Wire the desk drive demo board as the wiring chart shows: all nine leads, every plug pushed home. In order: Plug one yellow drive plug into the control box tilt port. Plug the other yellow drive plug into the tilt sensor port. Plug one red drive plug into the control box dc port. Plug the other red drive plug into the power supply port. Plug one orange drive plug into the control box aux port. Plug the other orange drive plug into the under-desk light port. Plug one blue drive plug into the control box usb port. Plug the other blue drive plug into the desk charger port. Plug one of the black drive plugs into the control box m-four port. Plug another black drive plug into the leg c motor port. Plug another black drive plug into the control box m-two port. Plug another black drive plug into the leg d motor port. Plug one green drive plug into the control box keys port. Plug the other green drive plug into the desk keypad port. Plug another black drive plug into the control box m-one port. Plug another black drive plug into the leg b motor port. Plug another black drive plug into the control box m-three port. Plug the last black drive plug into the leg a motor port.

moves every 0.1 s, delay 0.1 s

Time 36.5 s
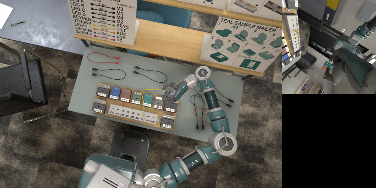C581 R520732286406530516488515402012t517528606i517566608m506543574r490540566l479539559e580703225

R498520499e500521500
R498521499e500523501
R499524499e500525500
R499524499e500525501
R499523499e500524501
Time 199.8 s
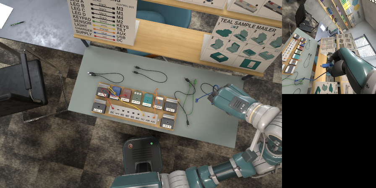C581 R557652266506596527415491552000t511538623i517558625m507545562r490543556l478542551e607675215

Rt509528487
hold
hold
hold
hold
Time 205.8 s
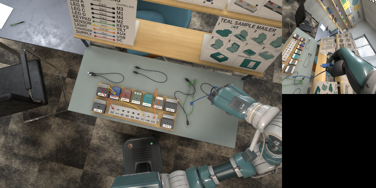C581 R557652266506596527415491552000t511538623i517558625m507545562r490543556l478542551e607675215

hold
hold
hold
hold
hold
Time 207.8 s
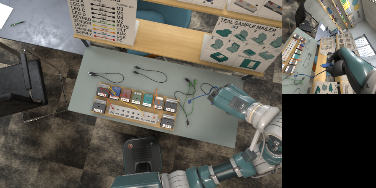C581 R557652266506596527415491552000t511538623i517558625m507545562r490543556l478542551e607675215

hold
hold
hold
hold
hold
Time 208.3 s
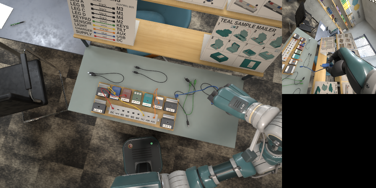C581 R557652266506596527415491552000t511538623i517558625m507545562r490543556l478542551e607675215

hold
hold
hold
hold
hold
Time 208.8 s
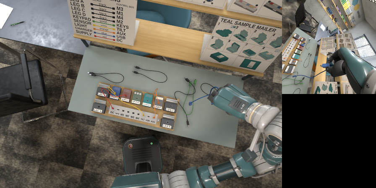C581 R557652266506596527415491552000t511538623i517558625m507545562r490543556l478542551e607675215

hold
hold
hold
hold
hold
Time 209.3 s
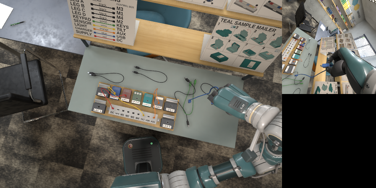C581 R557652266506596527415491552000t511538623i517558625m507545562r490543556l478542551e607675215

hold
hold
hold
hold
hold
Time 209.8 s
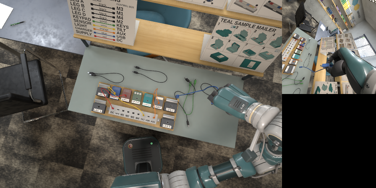C581 R557652266506596527415491552000t511538623i517558625m507545562r490543556l478542551e607675215

hold
hold
hold
hold
hold
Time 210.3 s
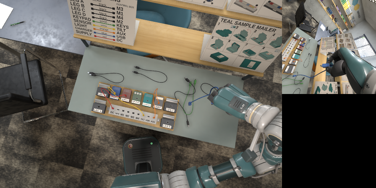C581 R557652266506596527415491552000t511538623i517558625m507545562r490543556l478542551e607675215

hold
hold
hold
hold
hold
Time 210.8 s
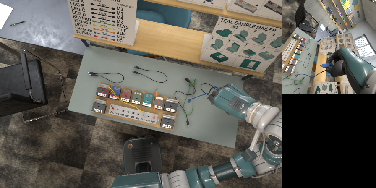C581 R557652266506596527415491552000t511538623i517558625m507545562r490543556l478542551e607675215

hold
hold
hold
hold
hold
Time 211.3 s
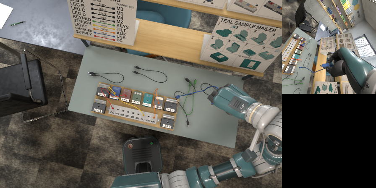C581 R557652266506596527415491552000t511538623i517558625m507545562r490543556l478542551e607675215

hold
hold
hold
hold
hold
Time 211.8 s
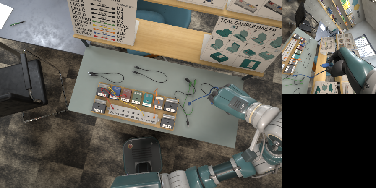C581 R557652266506596527415491552000t511538623i517558625m507545562r490543556l478542551e607675215

hold
hold
hold
hold
hold
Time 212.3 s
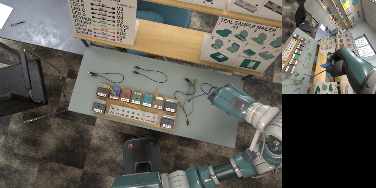C581 R557652266506596527415491552000t511538623i517558625m507545562r490543556l478542551e607675215

hold
hold
hold
hold
hold
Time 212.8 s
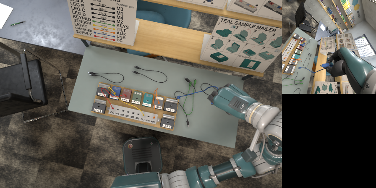C581 R557652266506596527415491552000t511538623i517558625m507545562r490543556l478542551e607675215

hold
hold
hold
hold
hold
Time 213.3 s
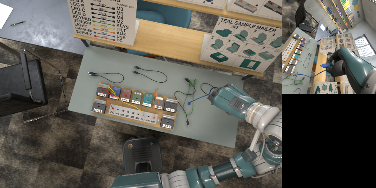C581 R557652266506596527415491552000t511538623i517558625m507545562r490543556l478542551e607675215

hold
hold
hold
hold
hold
